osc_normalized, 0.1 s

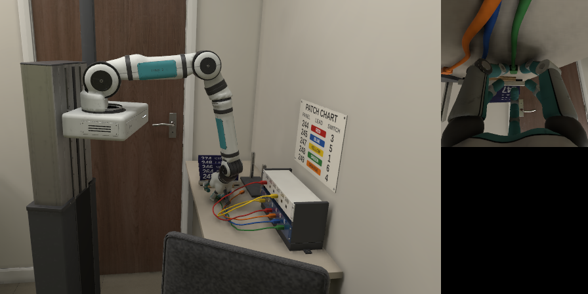R 451 292 30, -27 65 -71, -77 31 57, 43, tips 0 -29 147, 28 -9 147, 17 24 147, -18 24 147, -28 -9 147. Base. Camera 500 -1167 651, -2 96 -27, 100 4 5

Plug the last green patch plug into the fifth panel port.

[-0.002, 0.005, -0.005, 0.000, 0.000, 0.000, 0.58, 0.000, 0.000, 0.000, 0.000, 0.000, 0.000, 0.000, 0.000, 0.000, 0.000, 0.000, 0.000, 0.003, 0.007, 0.000, 0.000, 0.000, 0.000]
